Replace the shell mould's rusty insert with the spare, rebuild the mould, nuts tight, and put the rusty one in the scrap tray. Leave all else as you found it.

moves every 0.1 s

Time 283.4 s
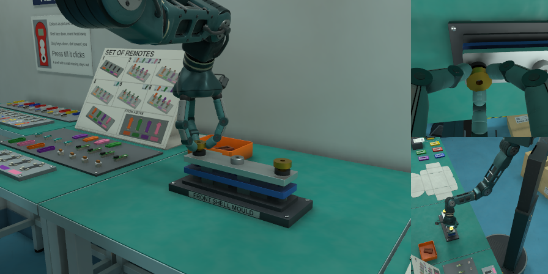C515 R500556439503599487530487405023t500481650i515509650m481511651e471489373

R499498496500553499500i463481468
R499498497501549499500i463481467m542476461
R498498498501531499500i463481467
R498498498501512499500i463481467
Ri463481467
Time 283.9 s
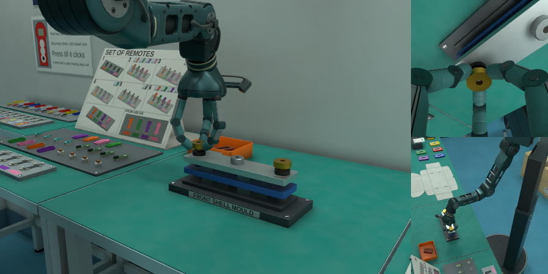C515 R500556439496599488473488404023t500481650i515509650m481511651e467491371

Ri462481467
Rt500525486i470485478m535480474
Rt500509496i488494494m514492493
R497498498500498500500t500499500i500500501m500500501
R497499499500496500500t500499500i501500500m499500500
R498499499500492499500t500499499i501500499m499501499
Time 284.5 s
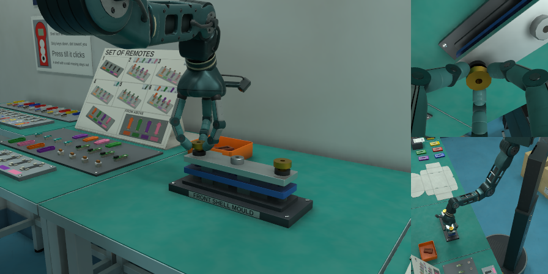C515 R500556439496599488475487404027t500478651i517510651m480512652e467491370

R498500499500475499500t500500499i501501499m498501499
R498500499500457500500t500497500i504503500m496502500
R499499500500448500500t500495501i507504501m496503501
R500499500501447500500t500494501i507504501
R501500500501447500500t500496501m498501501
